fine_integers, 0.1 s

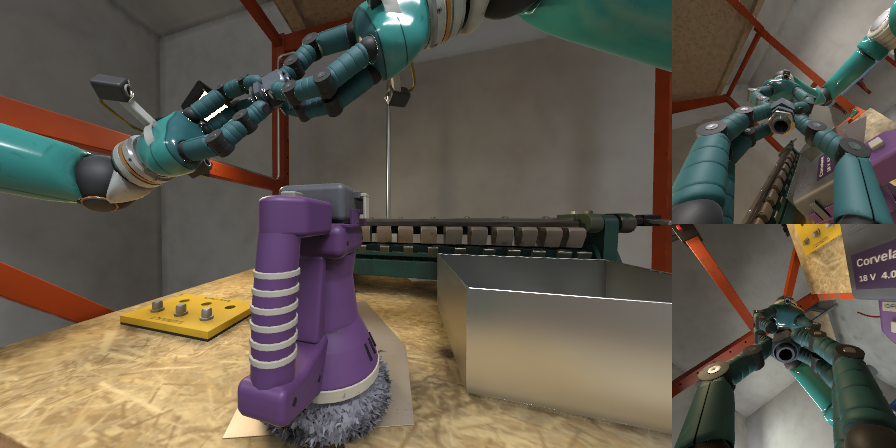R 450 57 1251, 18 92 -35, -49 -23 -84, 19, tips 0 -19 145, 12 16 146, -12 19 146. L 454 92 1235, -18 -92 35, -62 -17 -76, 25, tips 0 21 145, 12 -22 147, -12 -21 147. Base. Camera 198 1 1104, 100 1 -1, 1 -100 0
44973,5698,125103,-18338,6119,1705,1947,0,-1914,14469,1152,1553,14614,-1151,1935,14644,45362,9245,123510,3161,-14606,19847,2547,0,2098,14530,1152,-2190,14658,-1152,-2129,14674,0,0,0

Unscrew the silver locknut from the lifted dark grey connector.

44986,5748,125148,-18331,6125,1714,473,0,648,13298,1151,-31,13997,-1151,-557,13573,45352,9217,123568,3149,-14638,19844,750,0,1415,14306,1151,-1459,14477,-1152,-1423,14458,7,15,-2
